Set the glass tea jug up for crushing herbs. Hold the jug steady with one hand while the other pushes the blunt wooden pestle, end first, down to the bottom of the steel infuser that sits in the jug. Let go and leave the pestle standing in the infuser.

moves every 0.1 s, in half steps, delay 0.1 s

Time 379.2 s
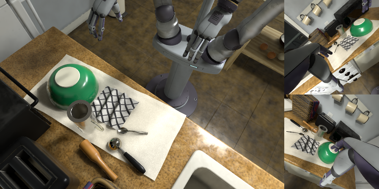C563 R469644397500600500435500424106t516488636i528615637m506616638r482616634 L554640373501600500565500576106t517512636i528385637m505384638r482384634

hold
R492500486497504505500t500506501i499494501m500494500r501494500
R482500463494510510500t500511501i499489501m500488500r501488500
R473502437490516517500t500511501i499487500m500488500r501488500
R469502413485518522500t500512500i499490500m500488500r501489500
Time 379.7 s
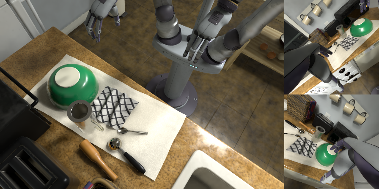C563 R465644389493600496431492428091t517498637i527604638m505606638r483606634 L554640373501600500565500576106t517512636i528385637m506384638r482384634

R473504397481516524500t500511500i499490500m500488500r501489500
R484504393479510522500t500511500i499489500m500488500r501488500
R494506392478504520500t500512500i499490500m500488500r501489500
R500510390478500518500t500511500i499490500m500488500r501488500
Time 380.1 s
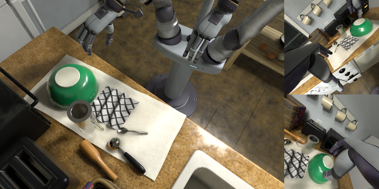C563 R461645366477596484428472437064t517511637i526591638m505591638r485592634 L554640373501600500565500576106t517512636i528385637m506384638r482384634

R506516389479496516500t500510500i499489500m500489500r501488500
R511520392482494511500t500509500i500495500m500495500r500495500
R515524391484492508500t500502500i499494500m500496500r500496500
R518528394484490508500t500503500
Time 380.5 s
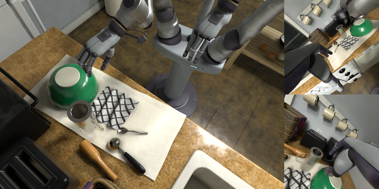C563 R462648345470591473432459439045t517521637i525583638m505582638r485582634 L554640373501600500565500576106t517512636i528385637m505384638r482384634

R520536394486488508500t500501499i500496499
R518540396487488505500t500509498i500494498m500497499
R519546400489488505500t500502500i500499500m500499500
R522552403488488503500t500499501i500501501m500501500
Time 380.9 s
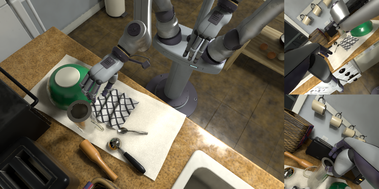C563 R466656322468587462440451437036t517526636i525577637m506579638r486581634 L554640373501600500565500576106t517512636i528385637m506384638r482384634

R523560405490488503500i500503501m500501500
R520564412492488502500m500501500
R521572414492488502500
R518576421494488502500
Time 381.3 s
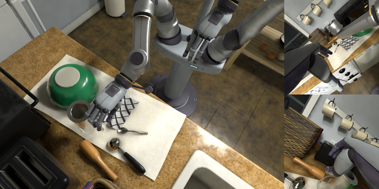C563 R471669302470584455446446435040t516523637i525579638m505580638r486581634 L554640373501600500565500576106t517512636i528385637m506384638r482384634

R511584425494488502500
R499586432496492501500
R487582443498494501500
R481564459
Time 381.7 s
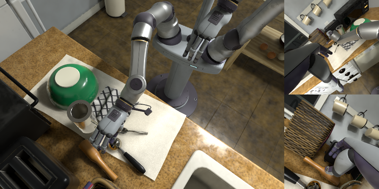C563 R472687287473583451451445433040t516523637i525580638m506580638r486581634 L554640373501600500565500576106t517512636i528385637m506384638r482384634

R480536478
R491516490
hold
R498500501
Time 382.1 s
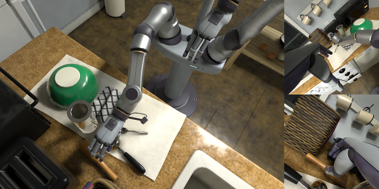C563 R469694283474583450452444432040t516523637i525580638m506580638r486581634 L554640373501600500565500576106t517512636i528385637m506384638r482384634

hold
hold
R497506497
R492518492499500502500
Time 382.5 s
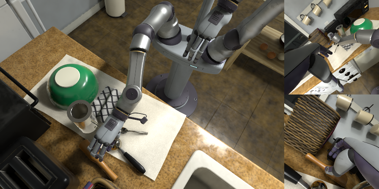C563 R469694283474583450452444433040t516523637i525580638m505580638r486581634 L554640373501600500565500576106t517512636i528385637m505384638r482384634

R488532487
R486534485499500504500
R487536483
R483536484
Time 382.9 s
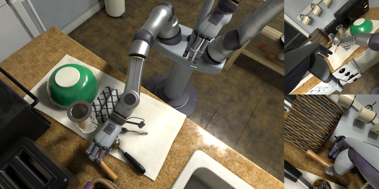C563 R467700280472582450453443433040t516523637i525580638m505580638r486581634 L554640373501600500565500576106t517512636i528385637m505384638r482384634

R486532487
R487520491498500501500
R494510493
R497506497
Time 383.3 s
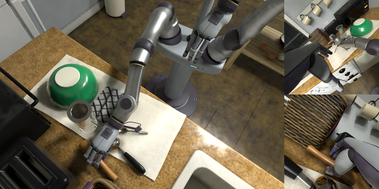C563 R464706278472581449453442433039t517524637i525580638m506580638r486581634 L554640373501600500565500576106t517512636i528385637m506384638r482384634

Rt500499500
hold
Rt500501500i500499500r500499500
Rt500505500i499494500m500495500r501494500
hold
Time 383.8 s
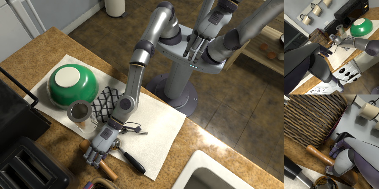C563 R464706277472581449453442433036t517526637i525578638m506579638r486579634 L554640373501600500565500576106t517512636i528385637m506384638r482384634

Rt500504500i499494500m500495500r501494500
R500502500t500504500i499494500m500495500r501494500
Rt500504500i499494500m500495500r500499500
R500504500t499499500i499494500m500495500
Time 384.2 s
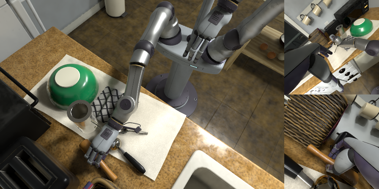C563 R464707277471581449453442433025t517530637i524571638m505572638r486574635 L554640373501600500565500576106t517512636i528385637m506384638r482384634

Ri500499499m500495500r500500499
Rt500504499i500497499m500500499r500498499
R500504500t500508498i500495498m500500499
Rt501512497i499493498m500499499
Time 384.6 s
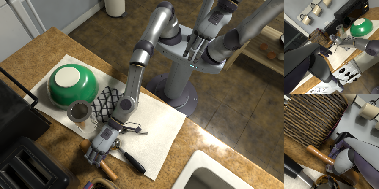C563 R464707277471581449454442433024t517530637i524570638m506571638r486574634 L554640373501600500565500576106t517512636i528385637m506384638r482384634

Rt501512497i499492498m500497499
Rt501511498
Li500501500r500501500
R504494501t501517495i499488496m500495498r500496499 L504500491502500499500t500494501i499506501m500506500r501506500
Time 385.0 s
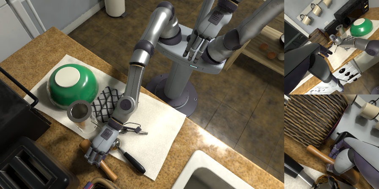C563 R464707277471581449454442433022t517532637i524570638m505571638r486575634 L554640373501600500565500576106t517512636i528385637m505384638r482384634

R511482501t502525491i499484494m500492497r500495499 L508500477508498500500t500489501i499511501m500512500r501512500
R523466502t502526491i499484494 L513498463513496501500t500488501i499513500m500512500r501512500
R533450506 L519498454515498502500t500488500i499511500m500512500r501512500
R550442508502498499500i499484495 L524498448518498504500t500489500i499510500m500512500r501512500
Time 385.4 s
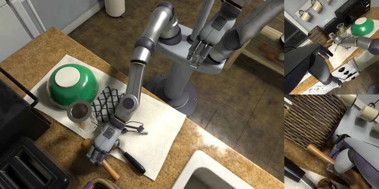C563 R468701278471581449453442433021t517532637i524569638m505570637r486573634 L557640366500600508564494577084t517499637i527399638m506397638r484398634

R569442503 L525496446518498504500t500489500i499512500m500512500r501512500
R583448501505496497500r500496499 L525494446516500506500t500488500i499511500m500512500r501512500
R596456502507494494500 L525494446512502507500t500489500i499511500m500511500r501511500
R598464509509492494500 L526494450511502510500t500492500i500505500m500505500r500505500
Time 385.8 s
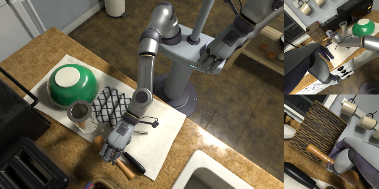C563 R486690278475583450454445430021t517532637i524569638m505570637r486573634 L562639355496598521564487575056t517485637i526413638m505412638r485412634

R598474518513488493500 L528494449511502510500t500498500i500504500m500504500r500504500
R595480533514486490500 L528492449509502510500t500498500
R590486551516486490500 L528492449505502513500t500496499i500505499m500503499
R578494568516486490500 L529490453504504514500t500499500i500501500m500501500
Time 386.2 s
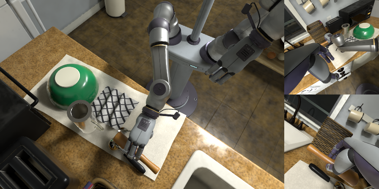C563 R504686283484588456457453423021t517532637i524569638m505570637r486573634 L567637346489596527566487574049t517482637i525416638m505416638r485416634

R566502580515486488500 L531492453504504514500
R558512586515486488500 L526492458501504512500t500501500
R553522590516488490500 L522492467498502509500
R543536586514490492500 L514494482500502506500
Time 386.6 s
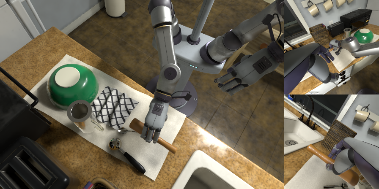C563 R521688303496594465463466414021t517532637i524569638m506570637r486573634 L573635336480594529570493571047t517480637i525417638m506417638r485416634

R537554577511494495500 L506498492
R526564559509496496500 L499502498500500500500
R518562537505496495500
R509550518
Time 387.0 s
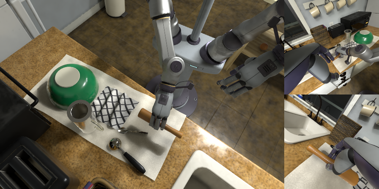C563 R527700316500595470465472411021t517532637i524569638m505570637r486573634 L574635335479593529570493571047t517480637i525417638m505417638r485416634

R504536507
R501522502
R498514501
R500508500
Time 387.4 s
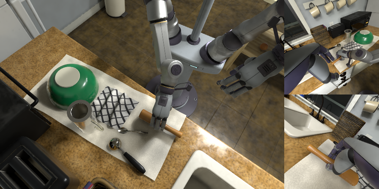C563 R528705317501595470465472410021t517532637i524569638m506570637r486573634 L574635335479593529570493571047t517480637i525417638m506417638r485416634

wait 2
Rt502525492m500494498
Rt501512497i499493498m500497499r500498500
R498500501t500499500i500501500m500501500r500501500
hold
R500500500t500499500i500502500m500502500r500502500
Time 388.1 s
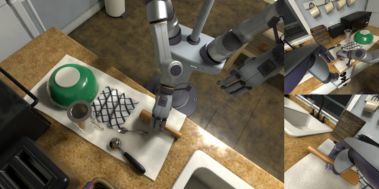C563 R528706317501595470465473410024t518530637i524571638m505571637r486574634 L574635335479593529570493571047t517480637i525417638m505417638r485416634

Rt500498500i500502500m500502500r500502500
Rt500497500i500503500m500503500r500504500
Rt499493500i501508500m500506500r499506500
Rt499495500i501506500r500503500
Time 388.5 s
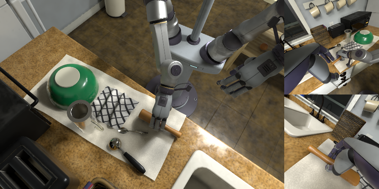C563 R528706317501595470465473410031t517527637i525574639m506574638r486578634 L574635335479593529570493571047t517480637i525417638m506417638r485416634

Rm500504500
hold
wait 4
R503500497500502500500
R511500493501504498500
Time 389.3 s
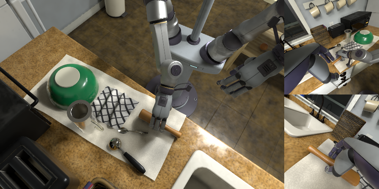C563 R528706317501595470465473410038t517524637i525578639m506578638r486580634 L574635335479593529570493571047t517480637i525417638m505417638r485416634

R524500488503508495500
R533502485502512493500
R537504484502514493500
R533502485502512493500
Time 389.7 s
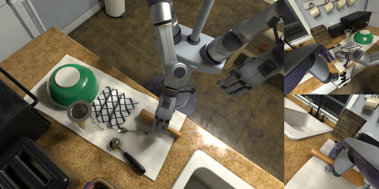C563 R533706314503596472458476413038t517524637i525578639m506578638r486580634 L574635335479593529570493571047t517480637i525417638m506417638r485416634

R522500490
R507500496
R502500499500502500500
hold
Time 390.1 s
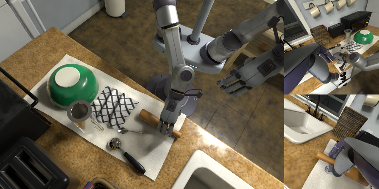C563 R537706313504596472454477414038t517524637i525578639m506578638r486580634 L574635335479593529570493571047t517480637i525417638m506417638r485416634

hold
Rt500502500i500497499r500499500
R499500498t500506500i499493499m500496500r501494500
R499502496t500506500
Rt500505500m500496500r501494500
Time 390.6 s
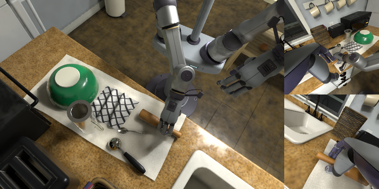C563 R537706312504596472453478415035t517526637i525576638m505578638r486578634 L574635335479593529570493571047t517480637i525417638m506417638r485416634

Rt500505500i500496500m500496500r501494500
Rt500504500m500496500r501494500
Rt500504500i500497500m500496500r501494500
Rt499500500i500496500m500496500r500499499
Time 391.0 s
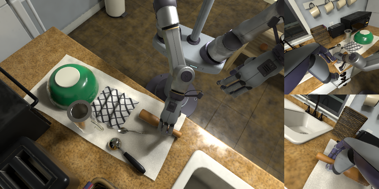C563 R537706312504596472453478415023t517532637i524570638m505572638r487570634 L574635335479593529570493571047t517480637i525417638m506417638r485416634

Rm500496500
Ri500501500m500496500r500500499
Rt500501499m500496500
Rt500504499i500499500m500501500r500501500
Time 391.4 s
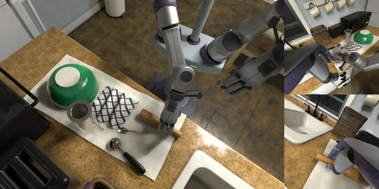C563 R537706312504596472453478415021t516531637i524568638m505568638r487569633 L574635335479593529570493571047t517480637i525417638m505417638r485416634

Rt501516496i499491498m500497498r500499500
Rt503528491i499484495m500493497r500497499
Rt504535486i498480492m500488495r500495499
hold
